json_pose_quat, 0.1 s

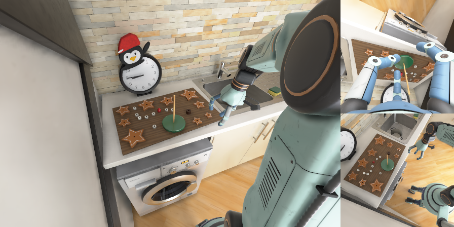R 327 -244 1120, 13 10 -99, 27 95 13, 53, tips 0 -1 143, 45 26 147, -44 25 146. Base. Camera 45 169 1539, 64 -36 -68, -49 -87 0
{"arm": {"position": [0.327, -0.244, 1.120], "rotation": [0.058, 0.139, 0.987, 0.058], "gripper": 0.053, "thumb": [0.000, -0.001, 0.143], "index": [0.045, 0.026, 0.147], "middle": [-0.044, 0.025, 0.146]}, "base": [0.000, 0.000, 0.000]}

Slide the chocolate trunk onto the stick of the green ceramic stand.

{"arm": {"position": [0.375, -0.254, 1.092], "rotation": [0.087, 0.199, 0.972, 0.087], "gripper": 0.054, "thumb": [0.000, 0.000, 0.142]}}
